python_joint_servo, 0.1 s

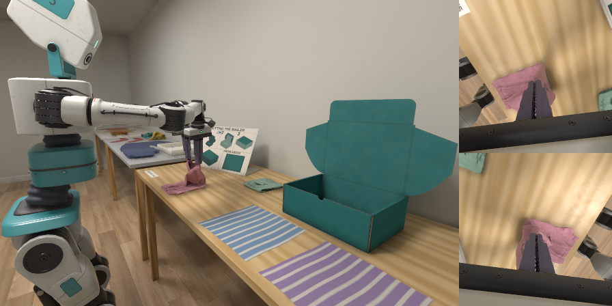R joints 83 13 -78 67 -98 91 130, 561 -37 143, 4 11 -99, -97 -23 -6, 3. L joints 82 21 -77 74 -98 91 131, 558 83 143, 5 -11 -99, 98 -19 7, 3. Torso joints 374. Base. Camera 101 -1043 405, 52 83 -20, 84 -54 0
right.servo_j([1.454, 0.222, -1.360, 1.166, -1.715, 1.585, 2.263])
right.gripper.move(0.003)
left.servo_j([1.438, 0.362, -1.346, 1.288, -1.710, 1.587, 2.282])
left.gripper.move(0.003)
torso.move(0.374)
base.move(0.000, 0.000, 0.000)

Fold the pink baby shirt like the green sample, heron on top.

right.servo_j([1.486, 0.170, -1.352, 1.035, -1.700, 1.604, 2.189])
right.gripper.move(0.000)
left.servo_j([1.470, 0.307, -1.338, 1.149, -1.689, 1.615, 2.204])
left.gripper.move(0.000)
